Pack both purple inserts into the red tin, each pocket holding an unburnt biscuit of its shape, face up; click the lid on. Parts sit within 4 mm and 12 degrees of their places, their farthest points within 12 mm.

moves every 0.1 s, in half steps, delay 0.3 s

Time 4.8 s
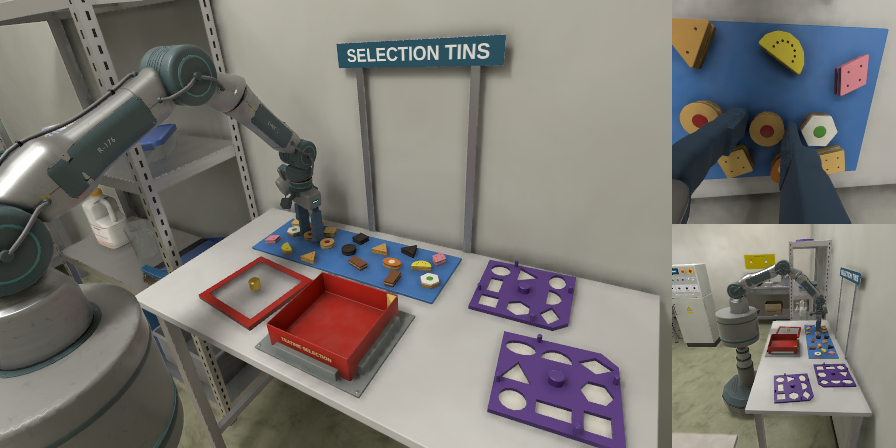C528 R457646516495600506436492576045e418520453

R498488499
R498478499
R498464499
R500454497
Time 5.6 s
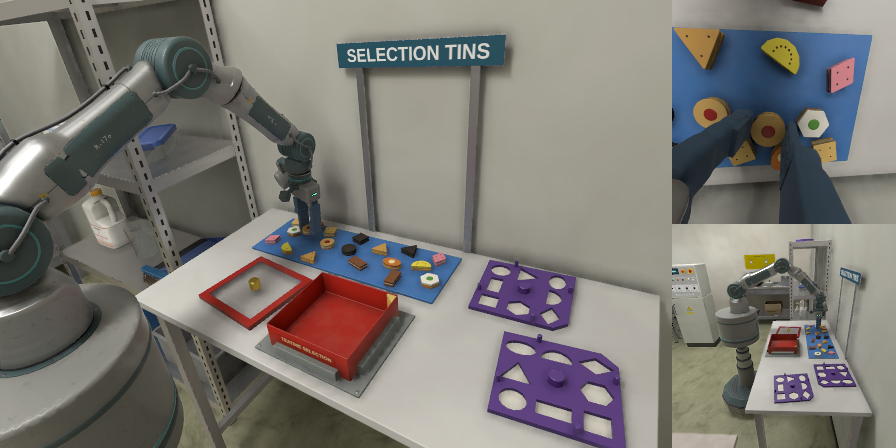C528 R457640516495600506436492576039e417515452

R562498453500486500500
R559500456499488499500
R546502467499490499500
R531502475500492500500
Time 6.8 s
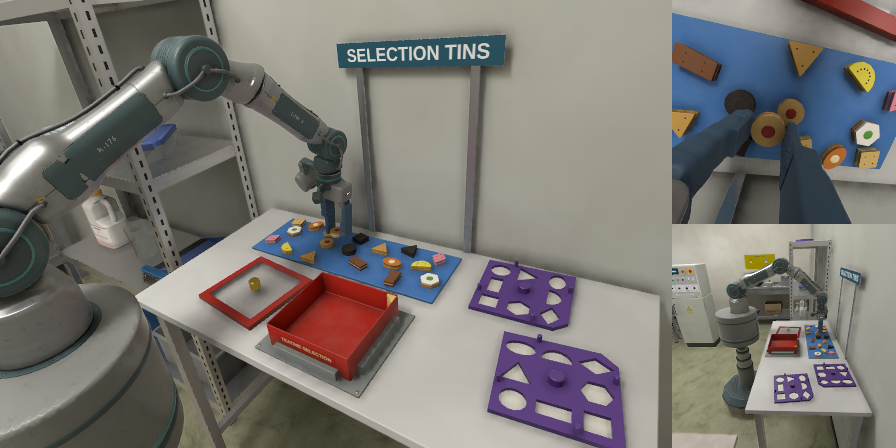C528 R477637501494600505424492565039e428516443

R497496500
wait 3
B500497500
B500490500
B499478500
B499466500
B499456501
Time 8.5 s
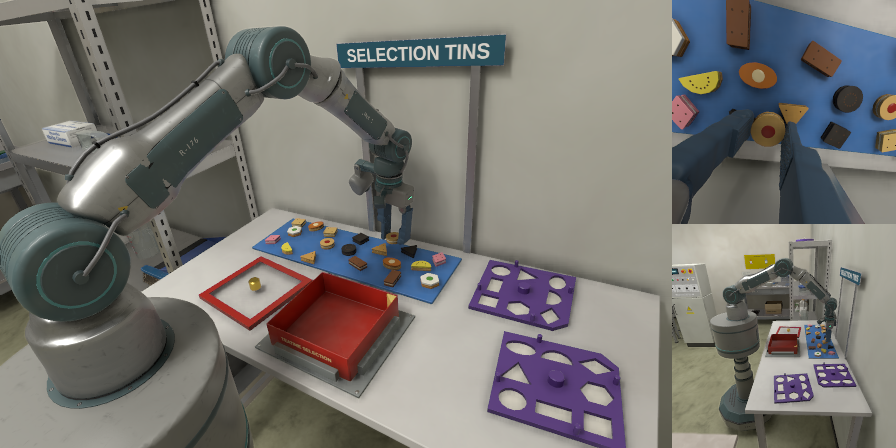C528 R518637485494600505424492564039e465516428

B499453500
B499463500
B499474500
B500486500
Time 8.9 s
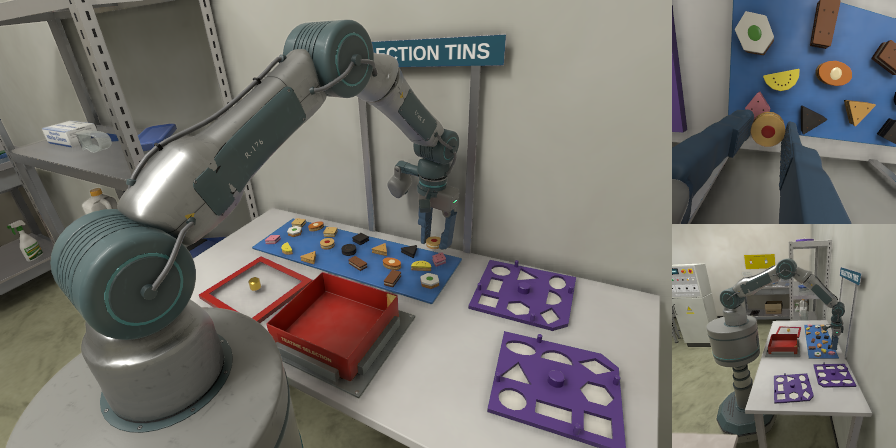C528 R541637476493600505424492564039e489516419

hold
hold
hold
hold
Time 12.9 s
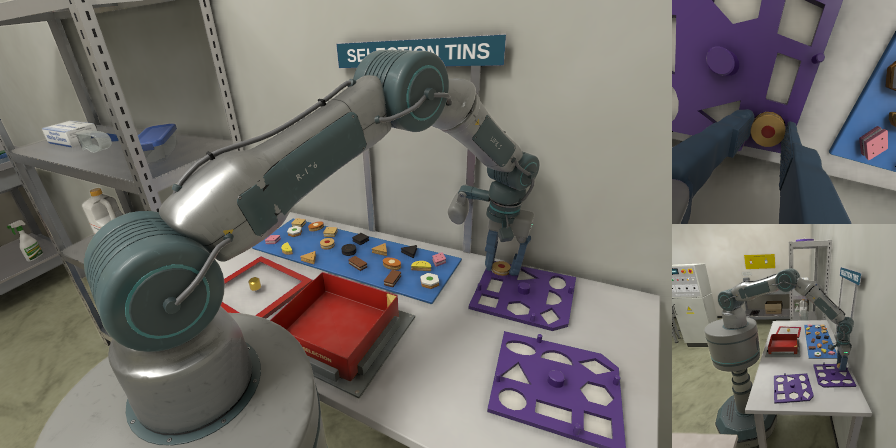C528 R573646456494600506414491550039e514527405

R497452502
R490448506
R478458514
R456472527498502501497
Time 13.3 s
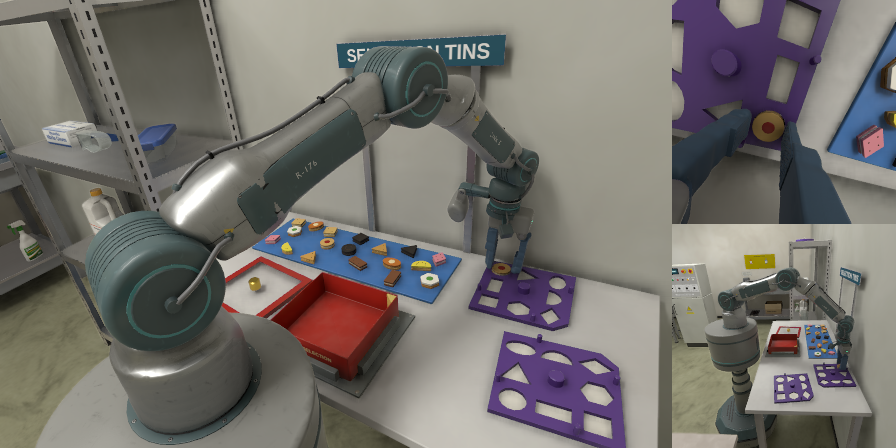C528 R573643456494600505414492550042e514526405

R430486542498500501500
R410494552498498501500
R405496556
R403496556501498502500
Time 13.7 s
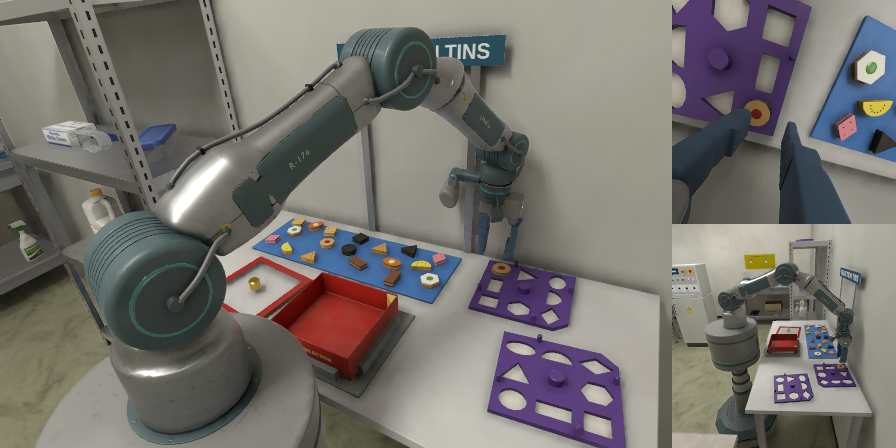C528 R566636460494600504414493551042e510520406

R403496556501496502500
R403498555
R403498556501496502500
R404496557
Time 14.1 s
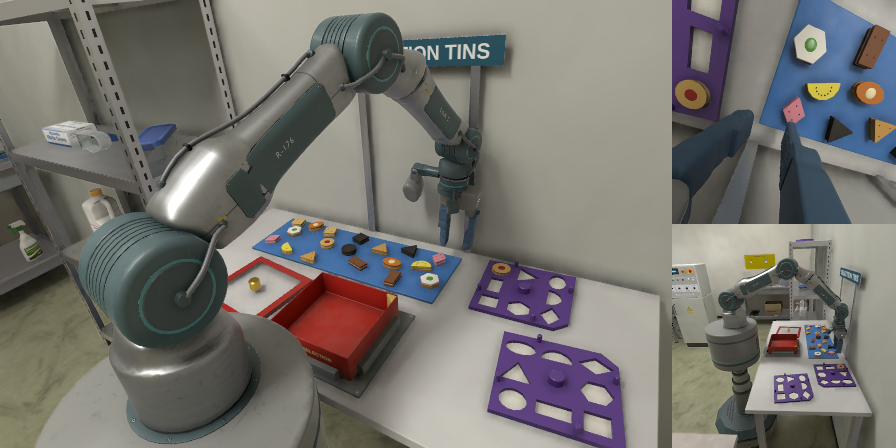C528 R547636473493600504413492550039e500515414

R405496556500498500500
R405498556500496500500
R403498556501496502500
R403496557
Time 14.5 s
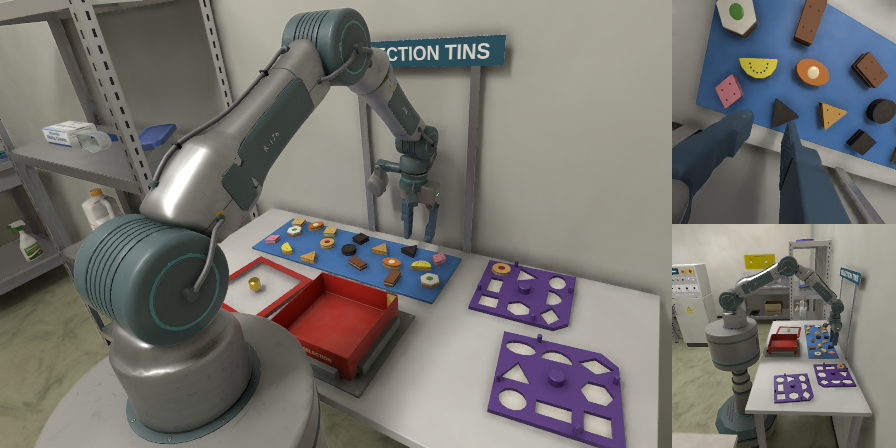C528 R529636484493600504412492548039e489512421

R403496556501496502500
R403496556
R405498556501496502500
R405498556
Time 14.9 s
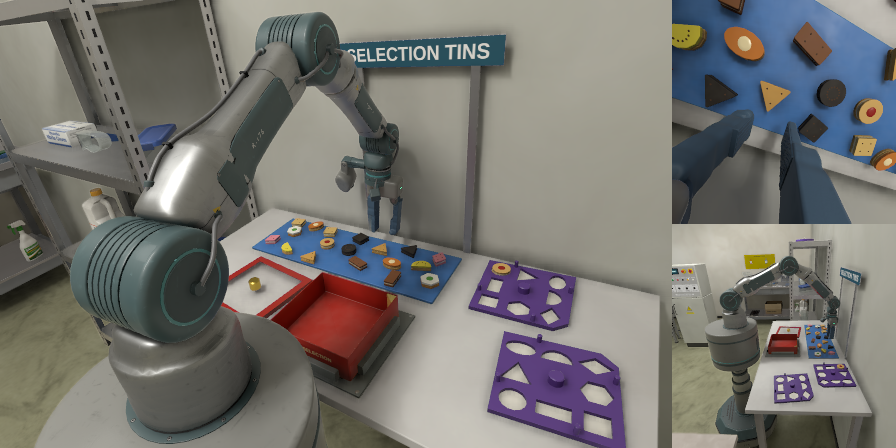C528 R508636496493600503411492546039e478513428

R405498555500498500500
R405496556500496500500
R405498556501496502500
R406502554501496502500
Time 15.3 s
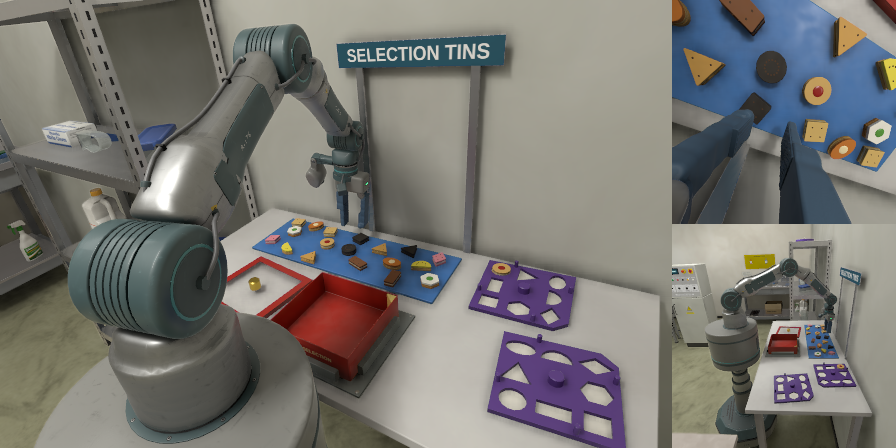C528 R488636509492600503410491543039e467516434

R406504554
R410504553501498502500
R419504548501496502500
R434506538
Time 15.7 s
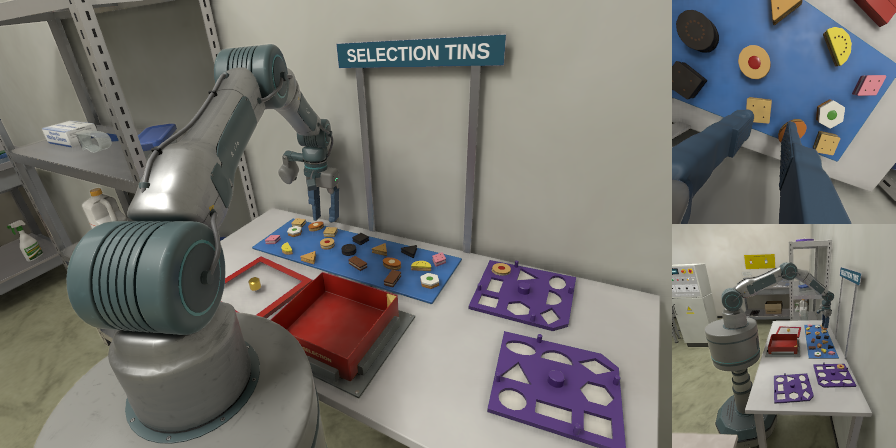C528 R465637523492600502409492541039e456523440

R451504527
R468500517
R484498508
R494498501
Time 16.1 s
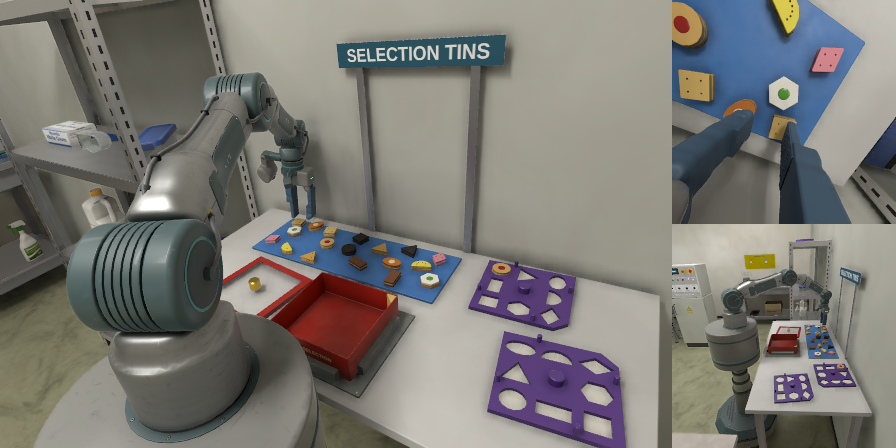C528 R450638533492600502408492539039e446534445

hold
hold
hold
hold
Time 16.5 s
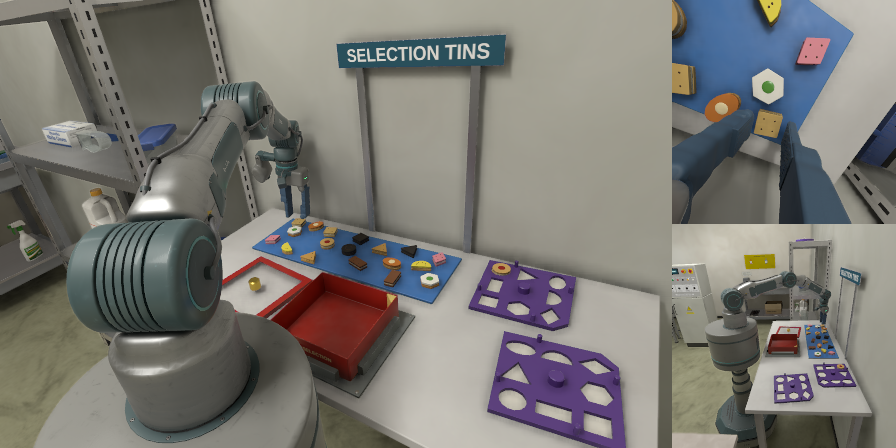C528 R445639536491600502408491539039e444537446

hold
R505496496
R506496495
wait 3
R499504498502498499500
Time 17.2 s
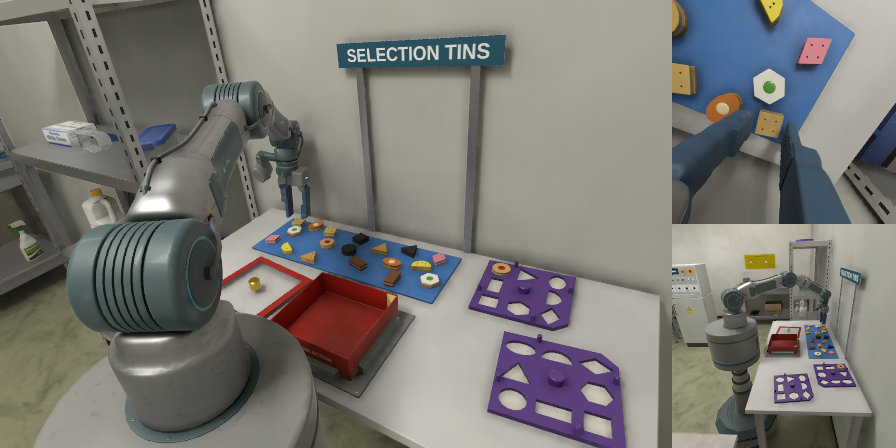C528 R445639536491600502408491539039e444537446

R500514500502496499500
R500522500
R500524500502498499500
R501518497
R500512496
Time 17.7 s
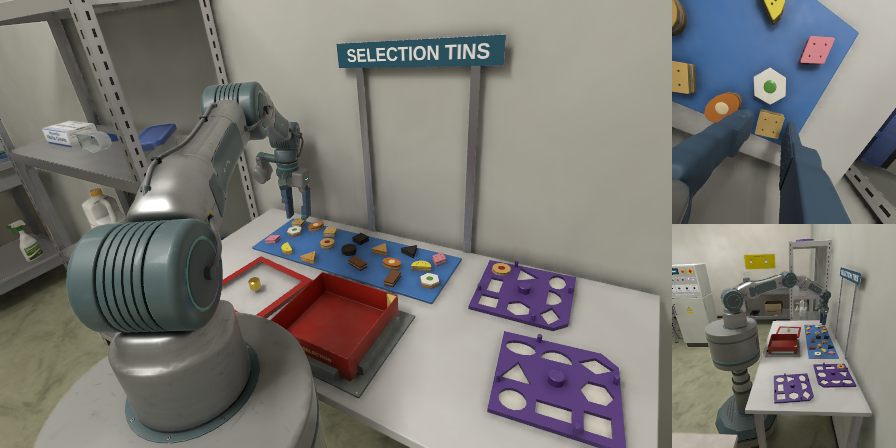C528 R445640536492600503408491538039e444538447

hold
R501502497
R501498497500500500492
hold
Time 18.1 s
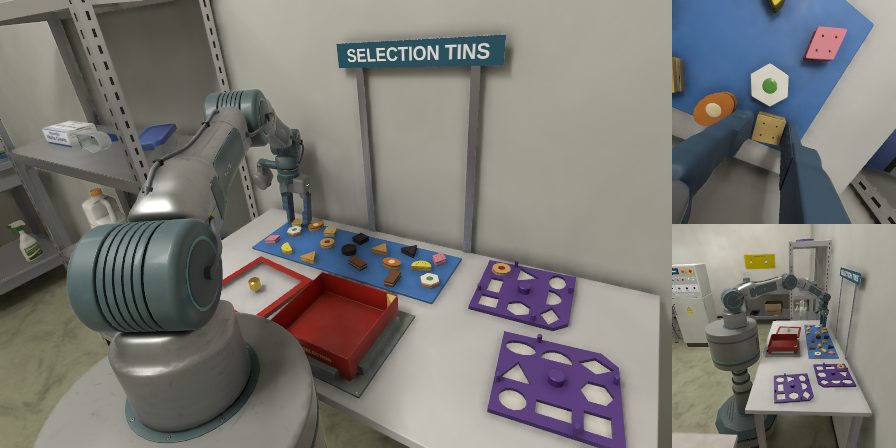C528 R445645536492600503407491537039e444541447

hold
hold
R501494497
R501488497500500500497
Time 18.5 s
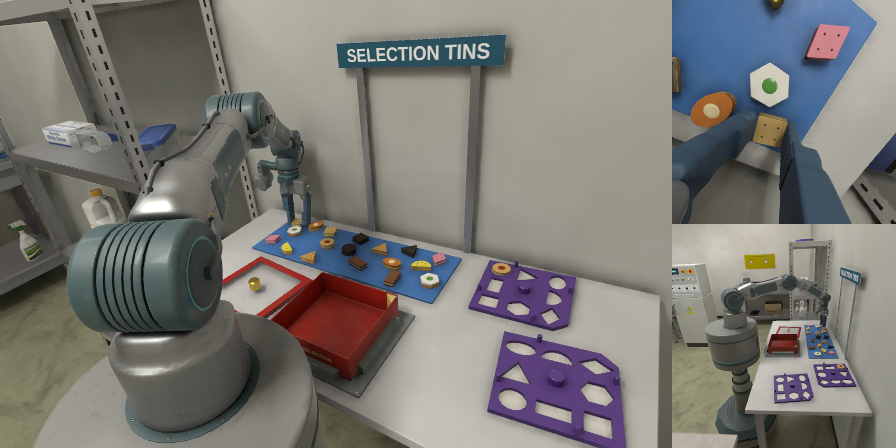C528 R445646536492600503407491537034e444542447

R502478495500500500497
R507466491
R516460482
R535466465503502501500
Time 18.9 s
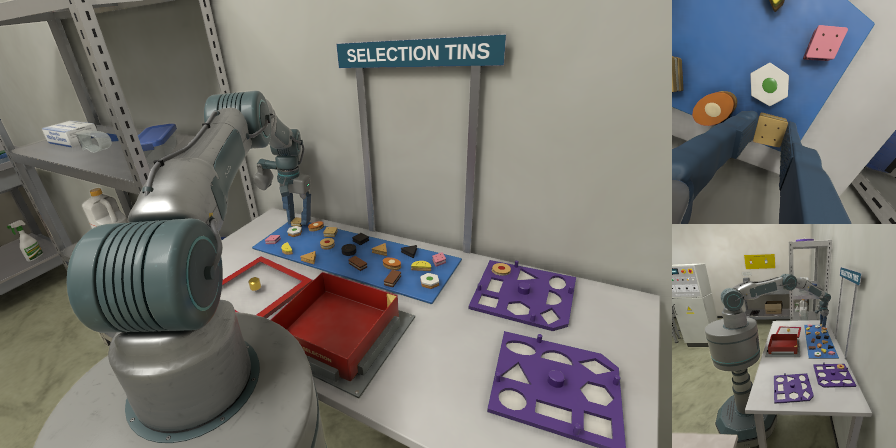C528 R445645536492600503407492537033e444542447

R555478446
R571488433500502500500
R577494428497504499500
R578498425
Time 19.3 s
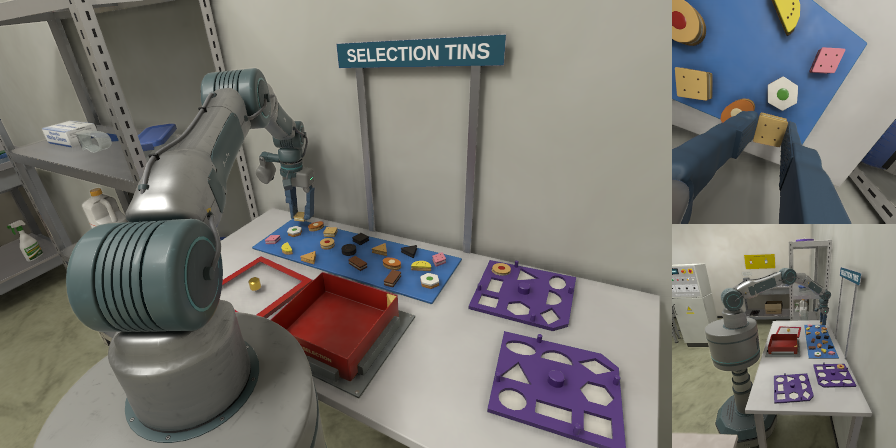C528 R451638531492600504408491538033e446532445

R577498424500502500500
R578496426500502500500
R578496426498504501500
R578498427
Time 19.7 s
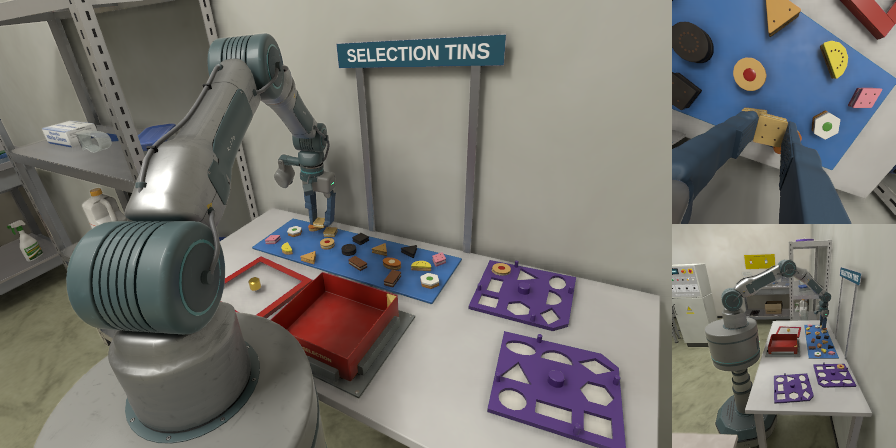C528 R467638516492600504408491539033e454518439

R577498426499502498500
R575496427499502498500
R575496426499504498500
R577496427
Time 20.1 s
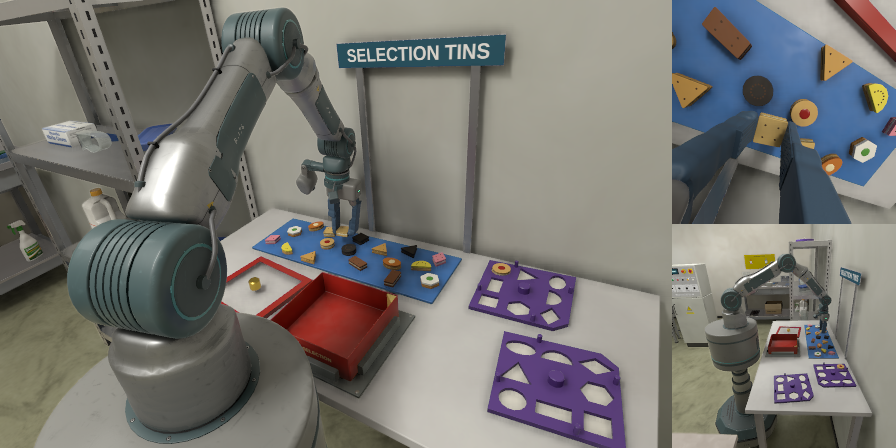C528 R484638500491600504409490541033e464510432

R577498426500502500500
R576498426498502501500
R576498426497504499500
R577498427499504498500
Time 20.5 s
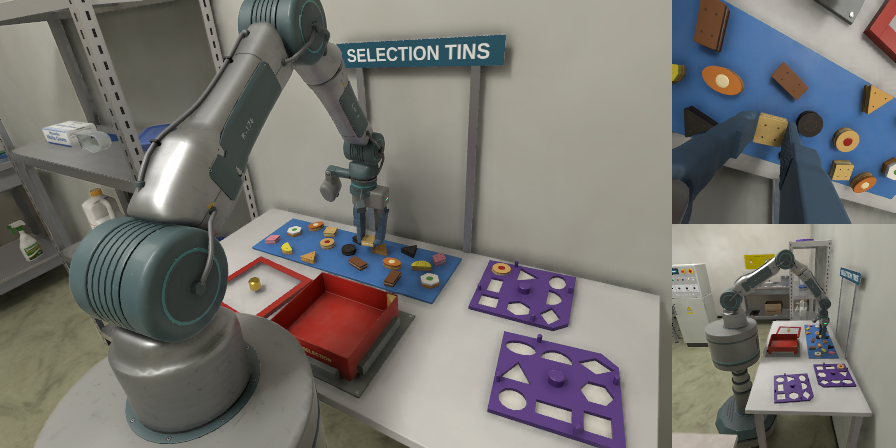C528 R500638484492600505410491543033e474504425

R576496427
R577496428499502498500
R575498429499504498500
R573498427
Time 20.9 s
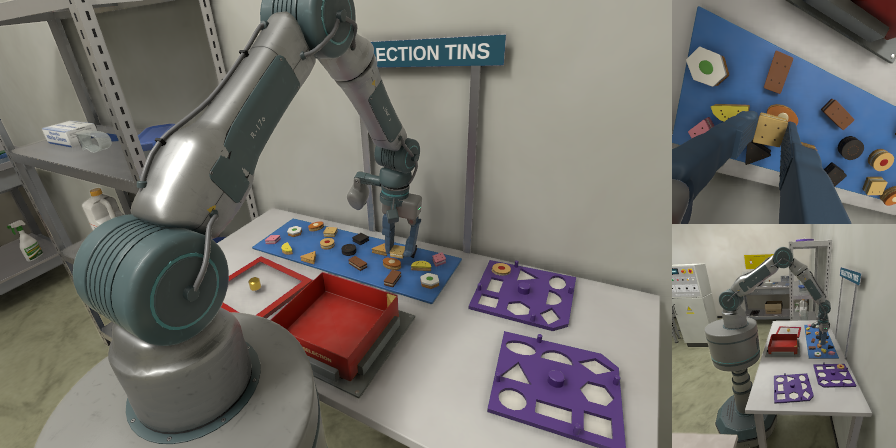C528 R517638469492600505411491545033e484501417

R575498425500504500500
R575496426
R574498428499502498500
R571498432499502498500
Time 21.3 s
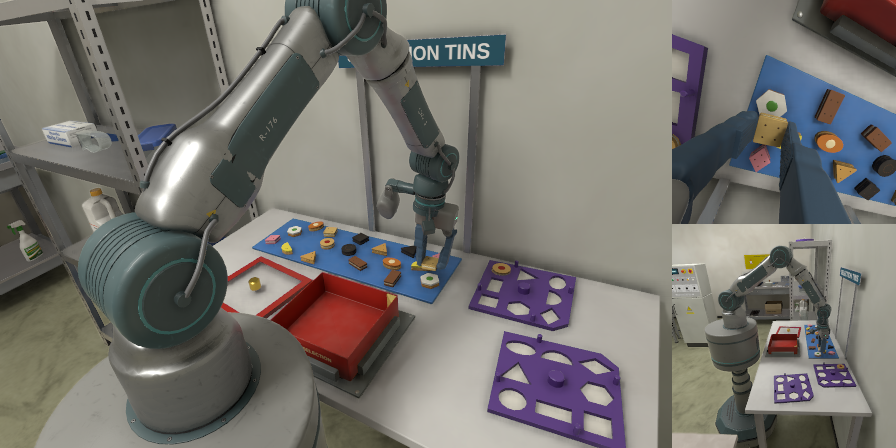C528 R534638453492600505412491547033e494500408

R565500437
R553500449499502498500
R539502460
R524506474499502498500
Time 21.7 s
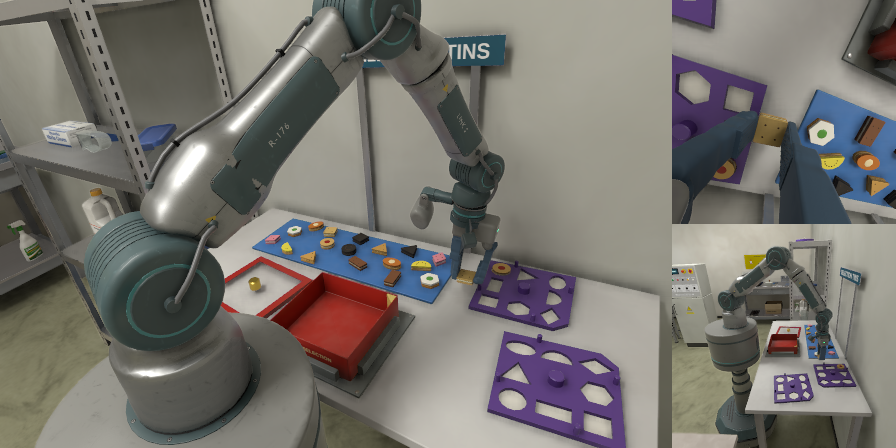C528 R550638438492600505413490549033e504501398

R512506485
R504504495
R499502498
hold
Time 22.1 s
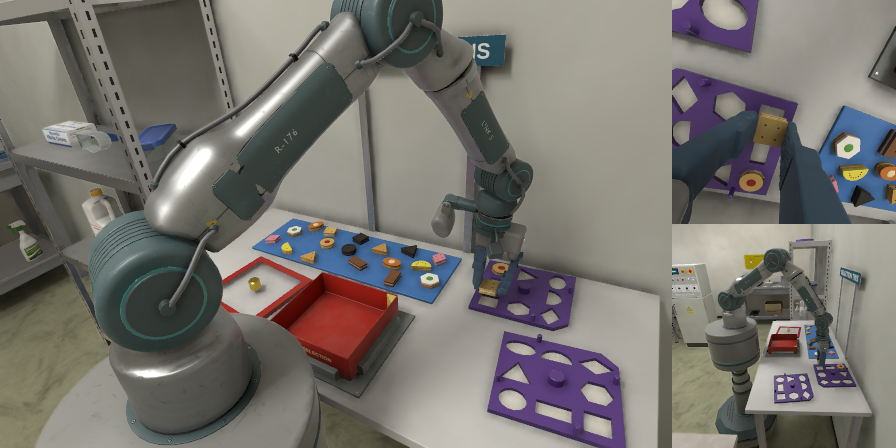C528 R558639430492600505414491550033e509504393

hold
hold
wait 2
R496496500
R494496501
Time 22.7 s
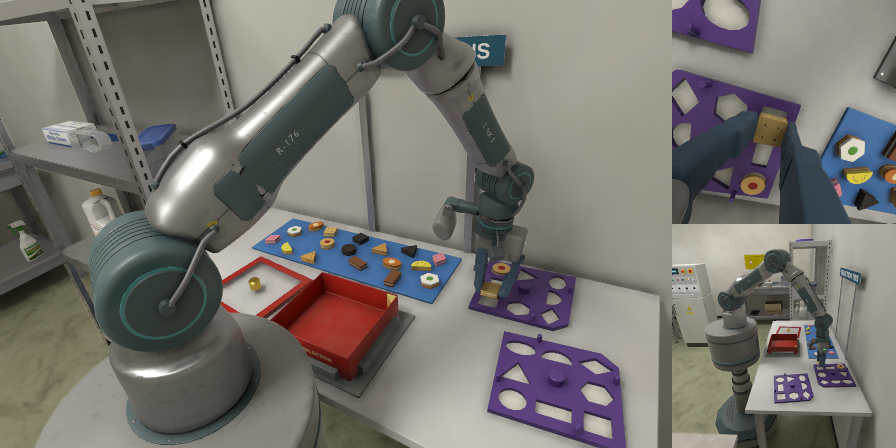C528 R558640430493600505414491550033e510504393

hold
R497498499
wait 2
R497500499
R496506498
R496514498
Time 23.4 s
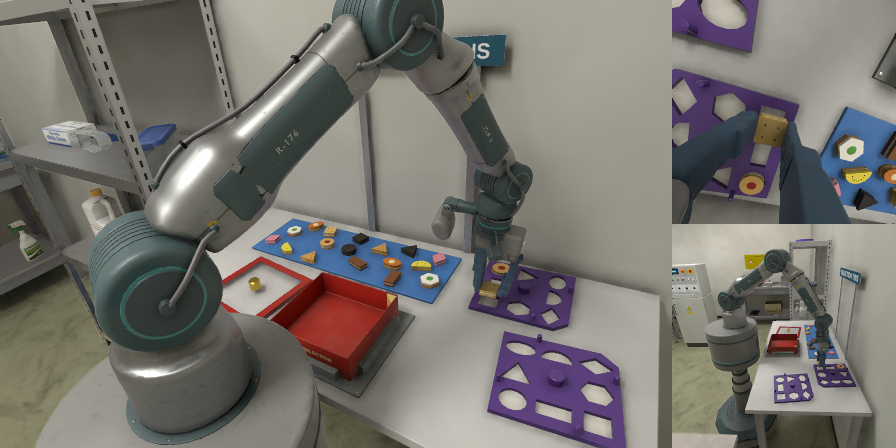C528 R558640430493600505414491550033e509504394

R496518498
R497518499
R497514499
R497508499
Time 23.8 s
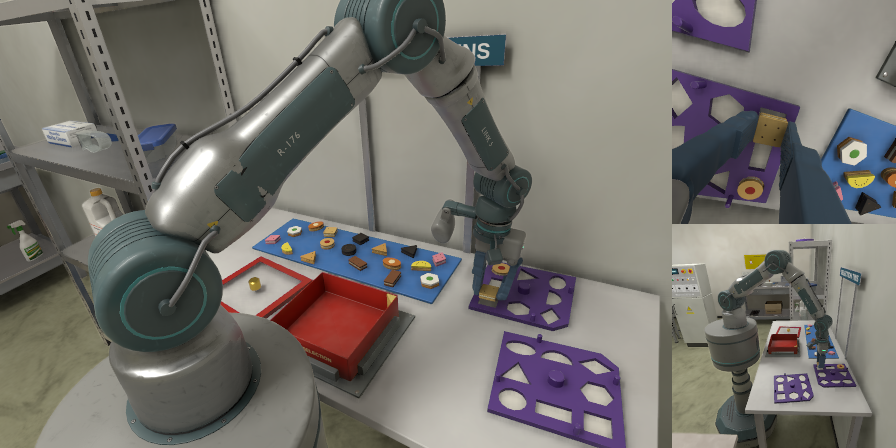C528 R558643430492600505414491550033e510505394

R497504499
hold
hold
hold
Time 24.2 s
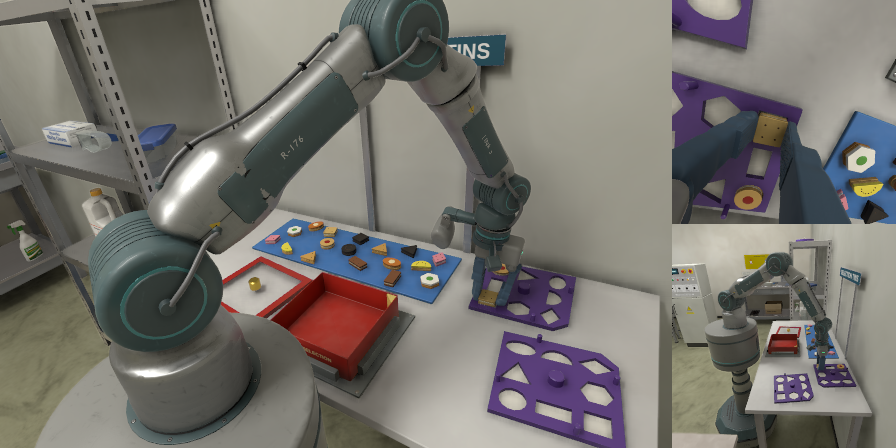C528 R558646430493600505414491550033e511508395

R499498498500500500503
hold
R496494498
R496486498
R497476499
R497462499
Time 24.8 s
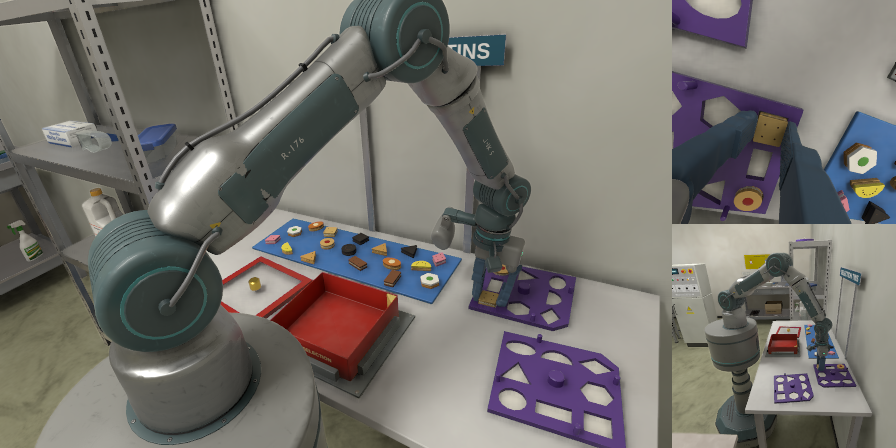C528 R558646430492600505414491550036e511508395

R490456504500502500500
R474464511
R453478523501502502492
R429490534
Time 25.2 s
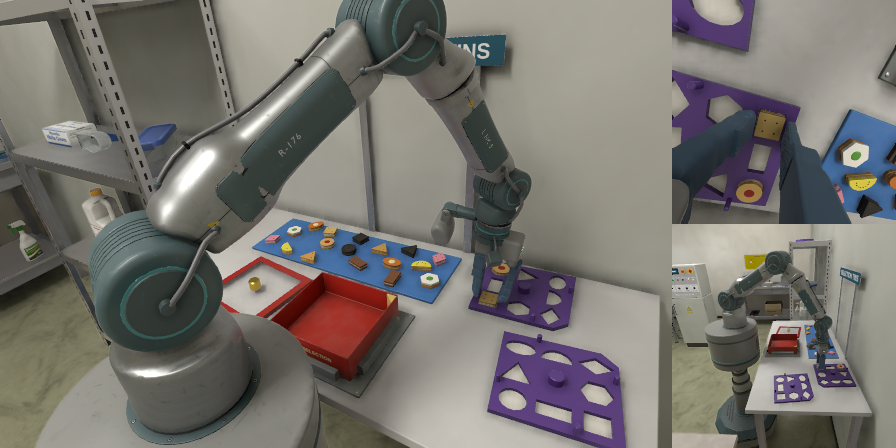C528 R557643430492600505414491550036e510505394

R416496543501504502500
R408498546
R407498545502504503500
R407500544
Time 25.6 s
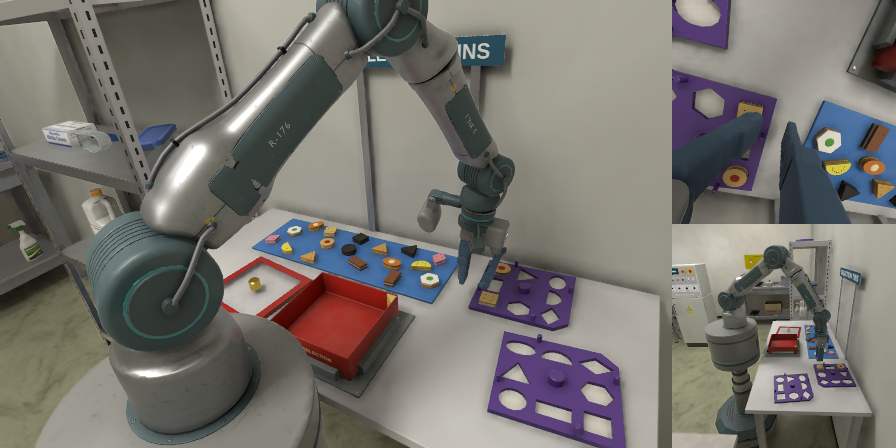C528 R548637435492600505415490551028e504500396

R410502542502504503500
R417504541
R427504535501502504500
R443504527
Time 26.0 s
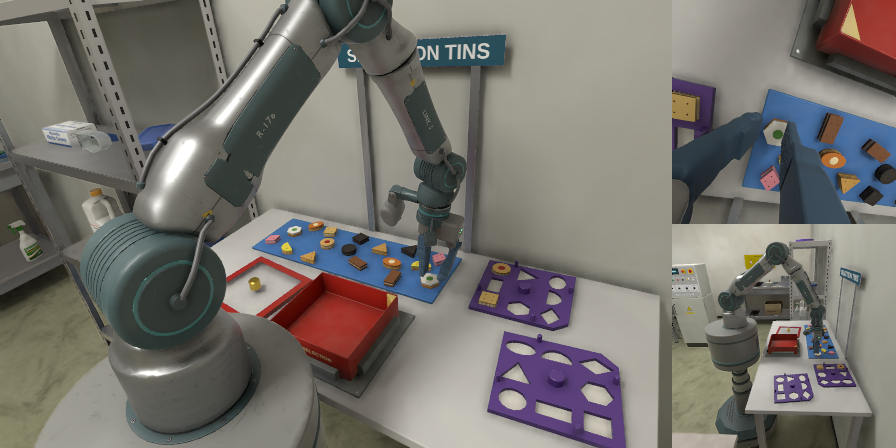C528 R529638445491599506416489553028e494496403

R460502517501502502500
R477500509
R489498506
R496498501501500502500
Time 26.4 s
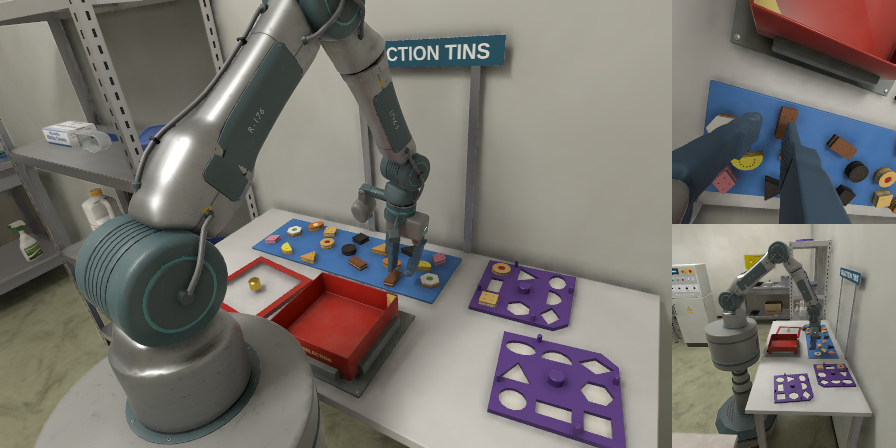C528 R513639453489599507417487555028e487495409

hold
hold
hold
R499500498500498500500
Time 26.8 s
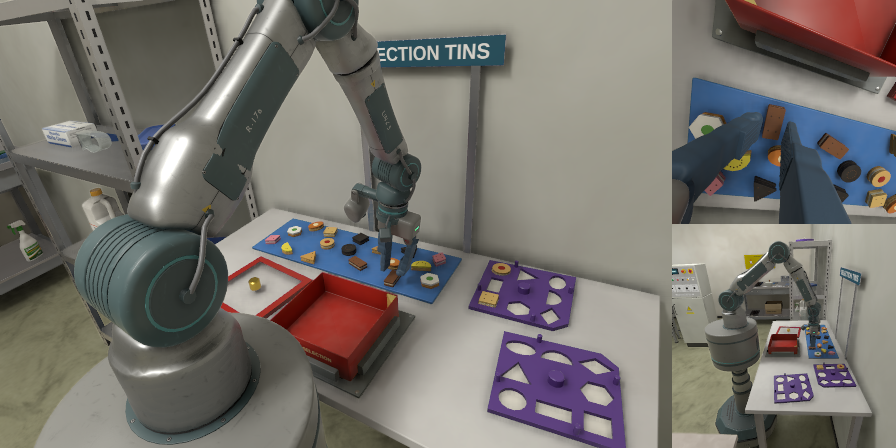C528 R510639455489599507418487555028e486495410

R496504498500496500500
R496510498500494500500
R496514498502492499500
R497518500502494499500
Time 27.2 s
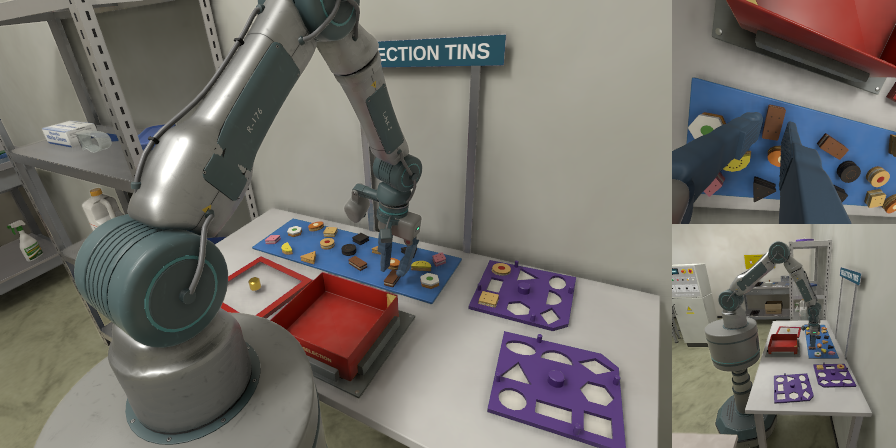C528 R510640454488599507417486554028e486495410

R497518499
R497516499
R497510499
R499504498
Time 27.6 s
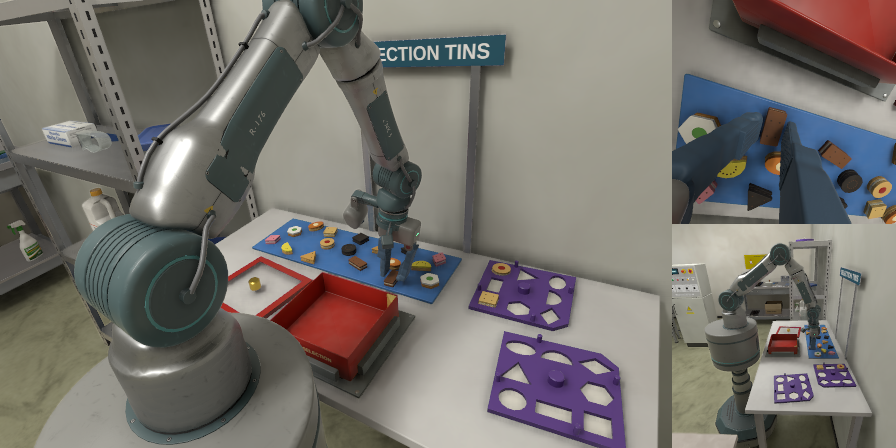C528 R510643454488599507415486551028e487497411

hold
hold
R497498499500500500492
hold
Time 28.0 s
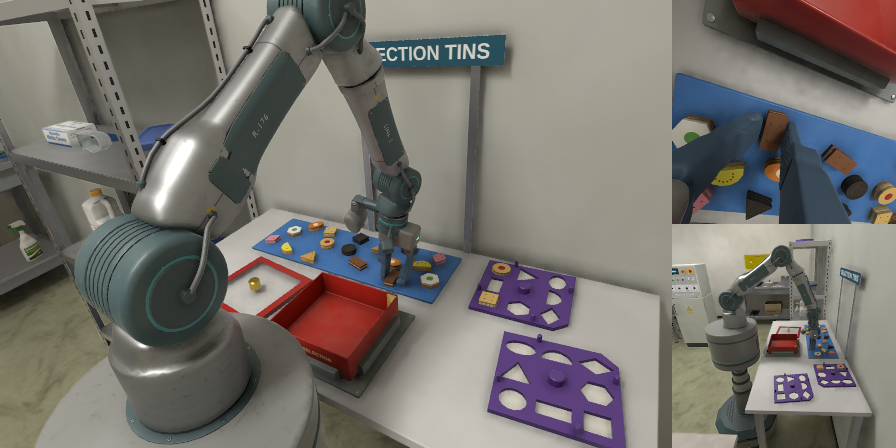C528 R510646454488599507415486551028e488500412

hold
hold
R499496498
R499488498500500500497
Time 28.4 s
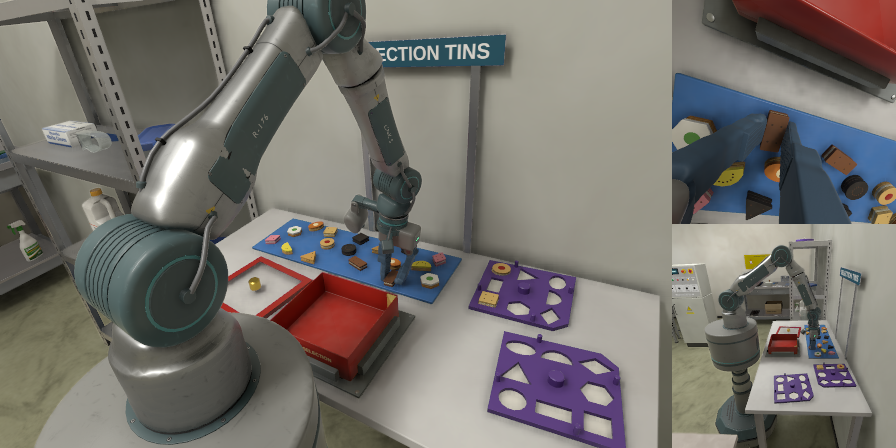C528 R510646454488599507415486551023e488500413

R499478498
R505468497
R516462494
R539468490
R565480485500498500500
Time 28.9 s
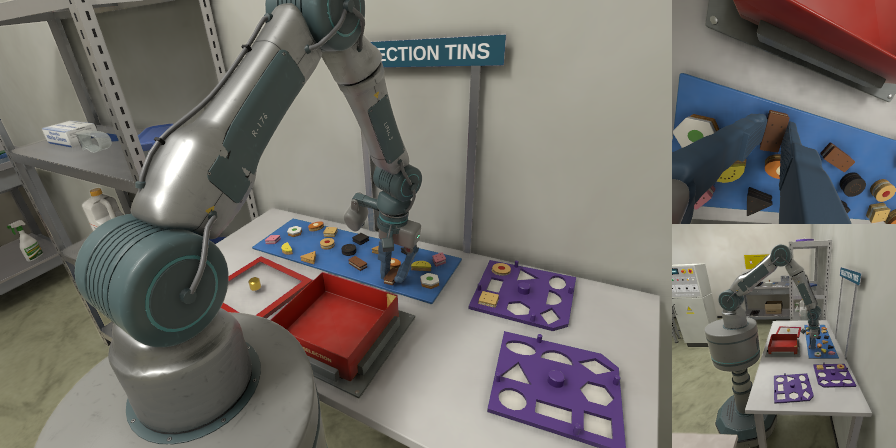C528 R510644454488599507415486551023e487498412

R583492480
R590496481
R592498480
R591498478
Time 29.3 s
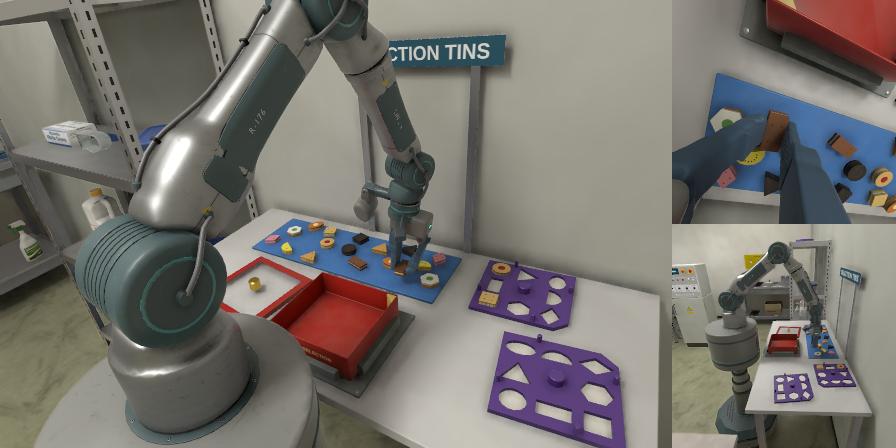C528 R519638452488599507415486550023e490496407

R591498478
R589498479
R586498481
R580498483
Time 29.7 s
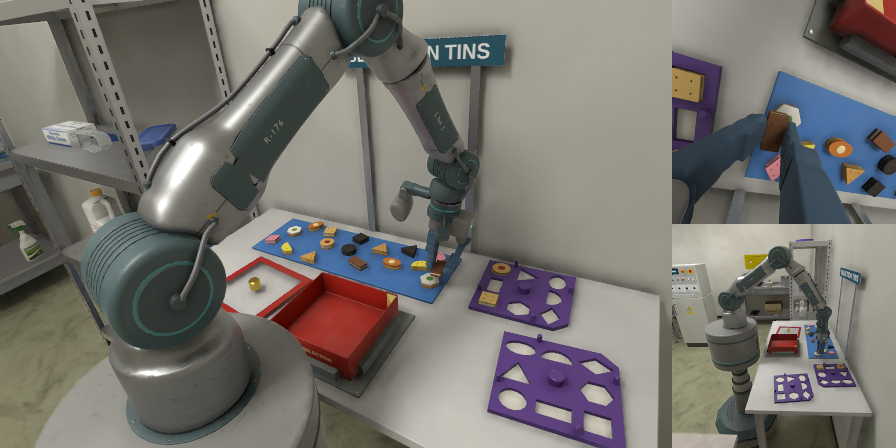C528 R536638449487599507415485550023e500502403

R565500483
R549504487
R529504493
R515504497
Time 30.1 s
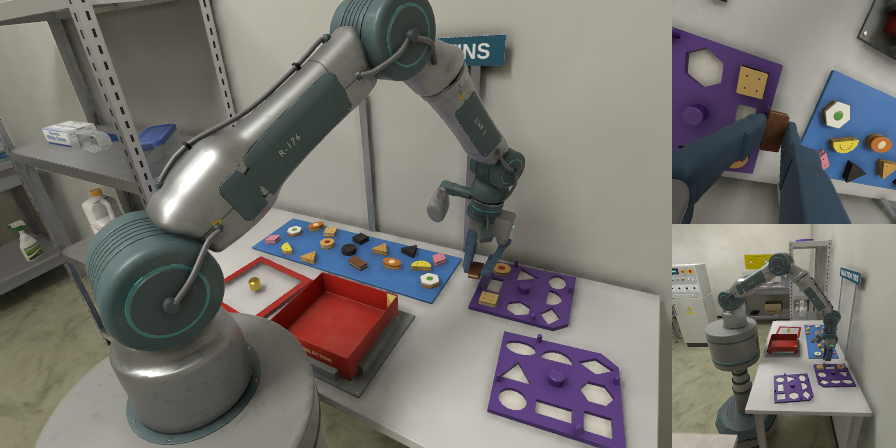C528 R558638444487599507415485550023e509509399

R506502498
R499502498
R496500498
hold
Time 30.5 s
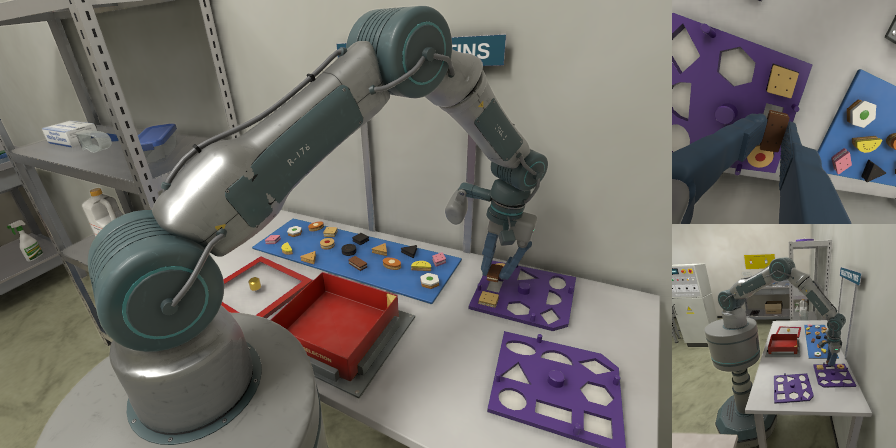C528 R566639442487599507415486550023e513514398

hold
hold
R499504498
R499510498
R497514499
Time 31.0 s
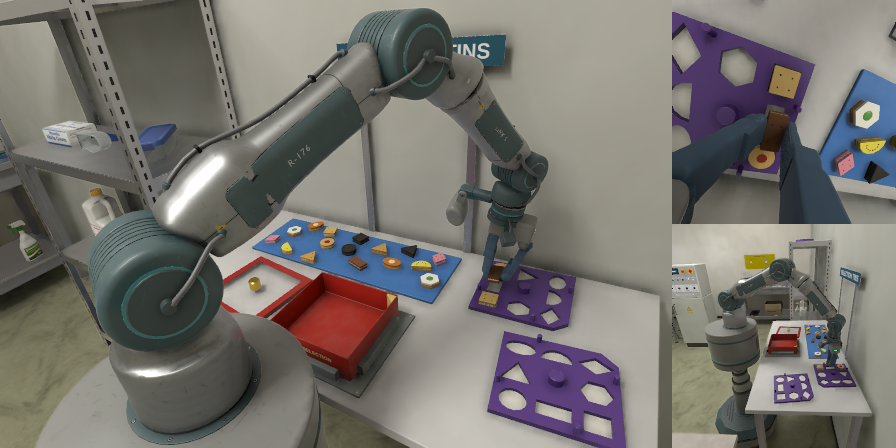C528 R566640442488599507415486550023e513514398

R497516499
R497516499
R499512498
R499506498
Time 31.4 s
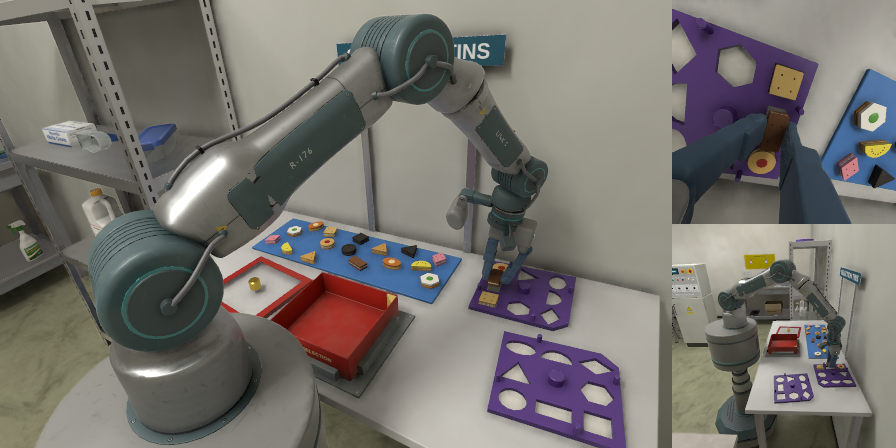C528 R566643442488599507415486550023e514516398

R497502499
hold
hold
hold
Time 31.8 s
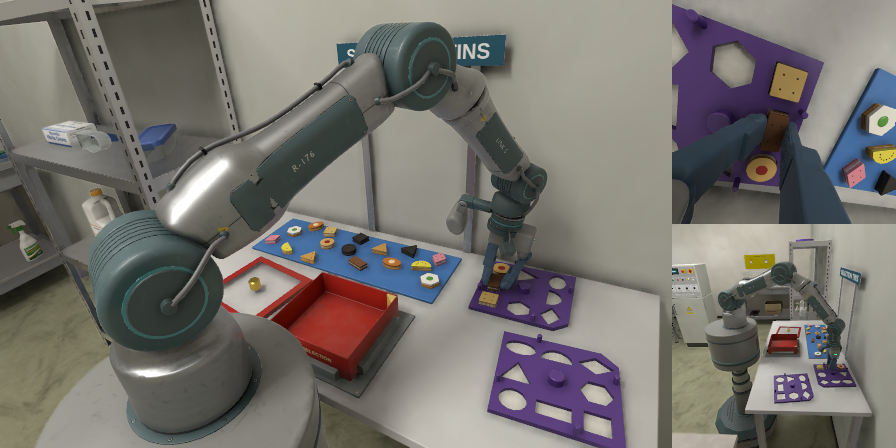C528 R566646442488599507415486550023e515518399

R499496498499498498503
hold
R497492499
R497484499
R497470499
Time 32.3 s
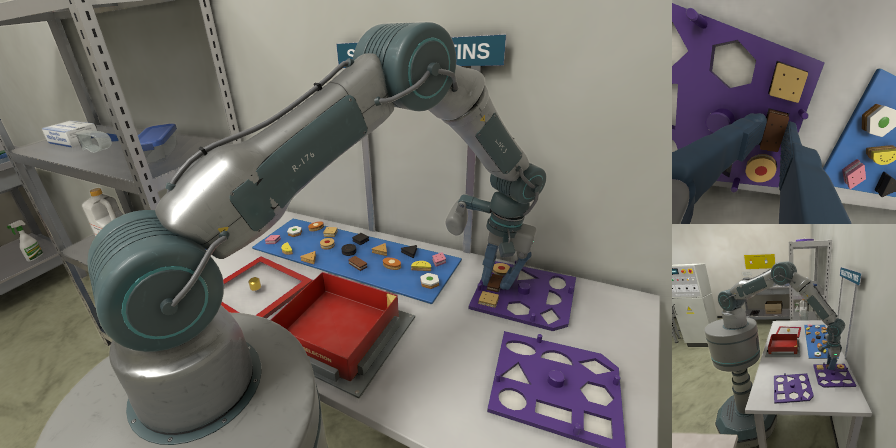C528 R566646442488599507414486550024e515518399

R496458498
R489458502
R480468510500496500500
R460480526500492500516
